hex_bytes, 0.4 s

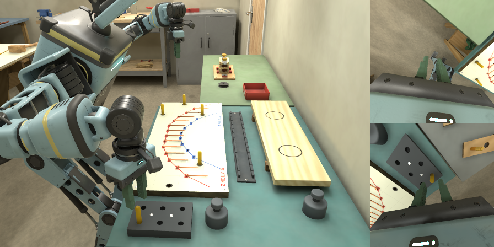R -124 470 555, 0 100 0, -56 0 -83, 30. L -49 383 1516, -1 100 0, 27 0 -96, 21. Base. Camera 1406, -1 45 89, 100 2 0

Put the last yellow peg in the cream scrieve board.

803806816800800800B93800800800800800800CFF800800800
